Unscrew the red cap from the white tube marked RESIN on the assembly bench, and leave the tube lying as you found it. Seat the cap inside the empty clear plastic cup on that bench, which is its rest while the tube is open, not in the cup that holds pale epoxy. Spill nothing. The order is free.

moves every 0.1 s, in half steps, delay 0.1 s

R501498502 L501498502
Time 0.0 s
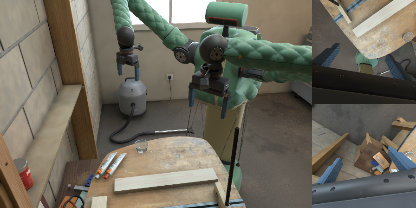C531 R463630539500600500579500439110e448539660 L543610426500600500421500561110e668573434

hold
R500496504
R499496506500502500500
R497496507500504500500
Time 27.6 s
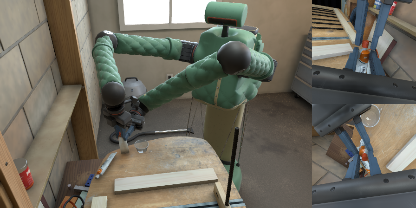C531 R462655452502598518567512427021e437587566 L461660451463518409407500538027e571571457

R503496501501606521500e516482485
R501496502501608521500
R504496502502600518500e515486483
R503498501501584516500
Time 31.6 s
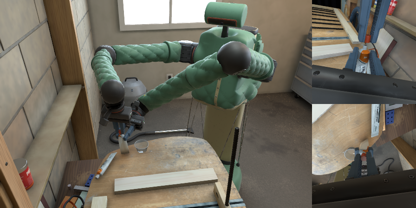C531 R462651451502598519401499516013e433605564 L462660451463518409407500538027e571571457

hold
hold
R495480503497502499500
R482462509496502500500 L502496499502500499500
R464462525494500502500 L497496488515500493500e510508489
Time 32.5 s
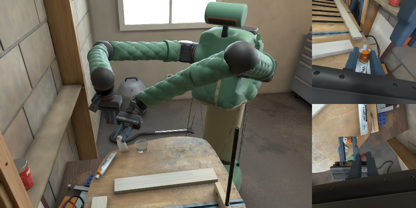C531 R448644461501599510401499516013e425603581 L459661445466539415407500538027e579571452

R431482551491500501500 L492516469532502487500
R434482549491500501500 L492518469534500486500
R444486545491500501500e483508548 L492520472535500487500
R454486536494500502500 L493520474535500487500
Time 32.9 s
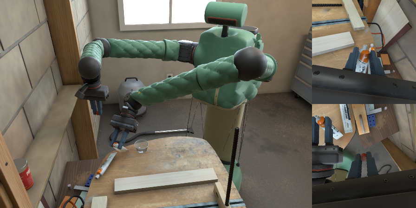C531 R433641472501600504401500516013e420604596 L456665439471563428407501538027e584576447

R468486528496500500500 L494524475533500488500e496546483
R487494513498500501500 L495524477533500488500e491546487
R498496504 L494528480532500487500e487556487
L495530482532500487500e483562487
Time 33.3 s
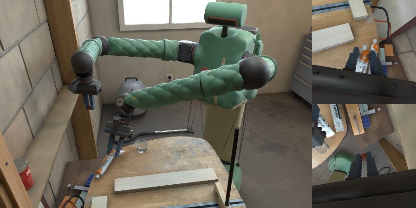C531 R426639476500600501401500516013e419604601 L454671433478582446407500538027e585584443

L498532485535500487500e479564490
L497532488535500487500
L499534491532500487500
L500536493532500487500
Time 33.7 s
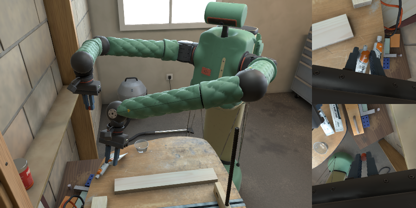C531 R426639476500600501401500516013e419604601 L453679430488594469408500538027e582595441

L500538493533500488500
L501536497529500489500
L502530499523500492500e466558510
L503520501517500494500e467546512
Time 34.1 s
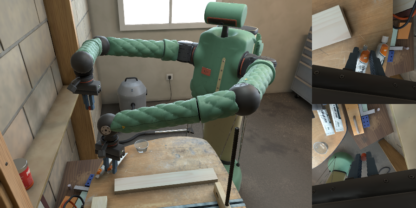C531 R426639476500600501401500516013e419604601 L452688429497600492408500538027e579606440

R504496502 L504512500513500494500e470540512
hold
hold
R503496501 L503496501500500500500
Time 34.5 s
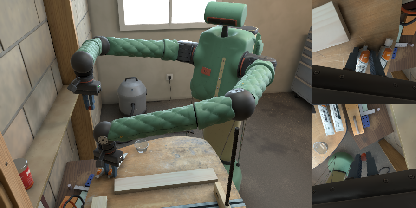C531 R426639476500600501401500516013e419604601 L452691428500600500408500538027e577609441

hold
L503498501500500500510
L504498502500500500506
hold
L503496501
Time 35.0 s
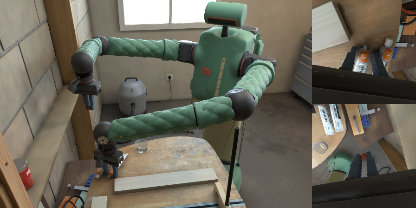C531 R426639476500600501401500516013e419604601 L452691429501600500408501538033e577609441

R507498500 L503494501
R527506497500508500500 L503486501
R551516494500520500500 L503474501
R573524489500528500500 L503462501
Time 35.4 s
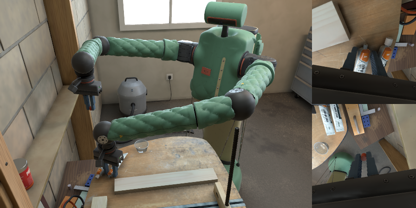C531 R430641476500600501402500521013e419605600 L452689429501600500408501538033e577608441

R591530487500532500500 L504452500
R597532485500534500500e510514460 L506438498e488484510
R602536485500538500500e513512456 L510426494500500500504e489478509
R600536486500538500500e512516455 L527424483e506480501
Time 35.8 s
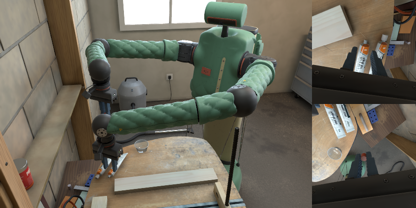C531 R449648473500600501410500544013e420606594 L453678428500600500408500538033e579602441

R598540487500536500500e514520451 L544430469500500500512e523482492
R596546486499536498500e514524451 L560446457e535490485
R591554487499538498500e515528450 L568462450500500500508e542498480
R580564487500538500500 L568474450e542504480
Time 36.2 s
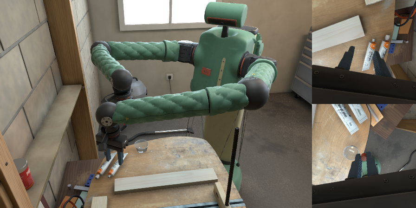C531 R470658469500600500427500568013e423609585 L463665420500600500408501538053e591595436

R566570491500534500500 L561478459500500500507e535504485
R543566496500530500500 L548482467e524508489
R523556499500524500500 L537486476e512512492
R508532502 L520492487e496514498
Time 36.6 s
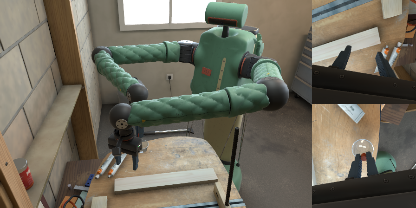C531 R482674467500600501446499584013e424615580 L474661411500600500408500539060e601594433

R503508501499504498500 Le485514502
R501496502
hold
hold
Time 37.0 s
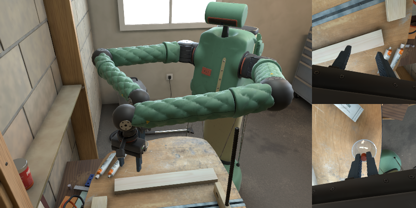C531 R482677467501600500449500586013e424616580 L476661410500600500408500538060e601593433

R503496501 L503496501
hold
L502494503
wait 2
L503498501
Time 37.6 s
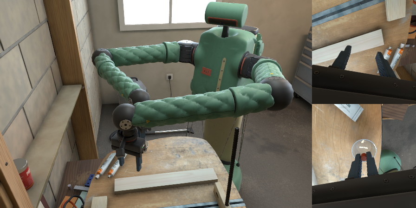C531 R482677467501600500449500586013e424616580 L476661410500600500408501538060e601593433

hold
R500508500
R500526500499500503500
R501538502
R501540502
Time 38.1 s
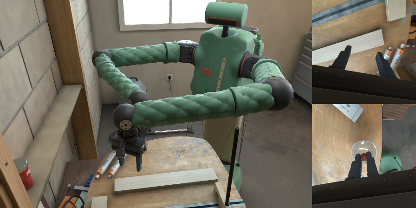C531 R482681467500600500449500586013e424619579 L476661410500600500408500538060e601593433

R501534502
R501522502
R503514501
R503510501
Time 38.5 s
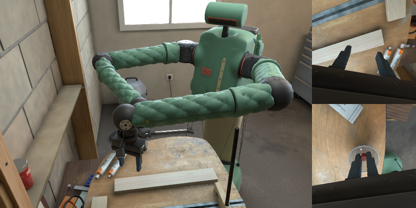C531 R482688467500600500449500586013e424622579 L476661410500600500408501538060e601593433

R503506501
R501500502
R501498502
hold
hold
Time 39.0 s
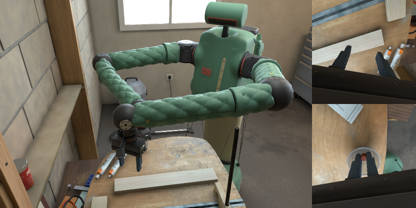C531 R482690467500600500449500586013e424623579 L476661410500600500408500538060e601593433

R503496501500500500510
R503496501500500500505
hold
hold
hold
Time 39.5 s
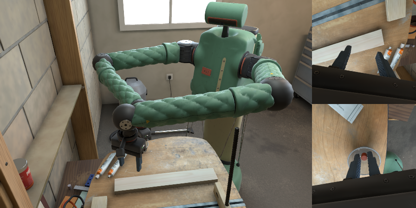C531 R482689467500600500449500586018e424623579 L476661410500600500408500538060e601593433

hold
R501490502
R501476502
R503460501e505482490
R504450502
R504436510
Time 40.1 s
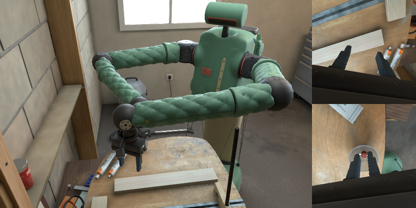C531 R482684467500600500449500586018e424619579 L476661410500600500408501538060e601594433

R504420521
R508420538500500500521
R511424555e490472530
R510440557501500502539e490474533
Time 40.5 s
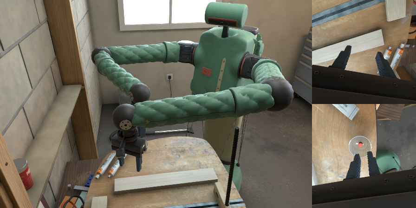C531 R483668473500600500449500586032e422612586 L476661410500600500408500538060e601593433

R510450548e493480526
R507470533
hold
hold
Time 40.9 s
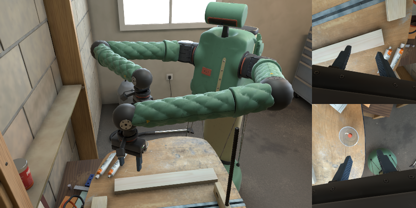C531 R484659482499600500449500586059e421608591 L476661410500600500408501538060e601594433

R503498501
hold
hold
hold
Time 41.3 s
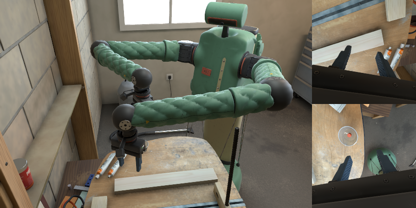C531 R484659482499600500449499586059e421608591 L476661410500600500408501538060e601594433

hold
hold
hold
hold
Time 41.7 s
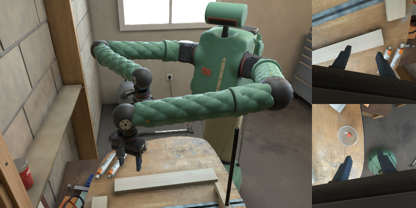C531 R484659482499600500449499586059e421608591 L476661410500600500408501538060e601594433

hold
hold
hold
hold
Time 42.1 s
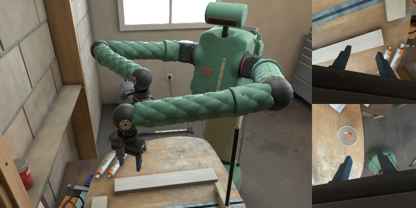C531 R484659482499600500449499586059e421608591 L476661410500600500408501538060e601594433

hold
hold
hold
hold
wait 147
done
